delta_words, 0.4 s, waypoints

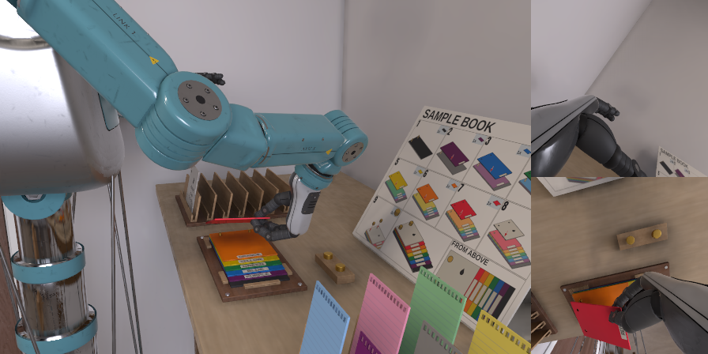R -9 302 855, -76 32 56, 13 93 -35, 0, tips 16 41 123, 21 52 125, 3 51 125. L -154 98 1241, 75 6 -66, -63 34 -69, 96, tips 15 12 123, 21 -106 124, 4 -106 125. Base. Camera 384, 0 25 97, 100 1 0

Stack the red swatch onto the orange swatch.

R right 6 down 17 away 2 tipaway 3 ccw 2 tipright 3 open 1t502534481i498477488m502486492 B500500500
